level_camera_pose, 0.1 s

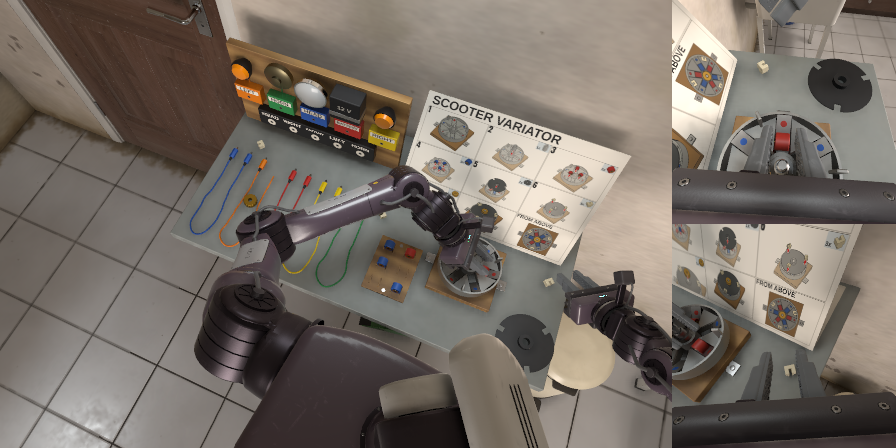R 475 976 313, -13 66 74, 98 0 17, 25. L 312 1010 357, 65 71 -28, -40 0 -92, 24. Base. Camera 1093, -1 91 41, 100 1 0
R619744328487566574598500517025 L578753339565571472460500408024 B500500500

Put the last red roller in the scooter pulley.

L572746342565570472460500408033
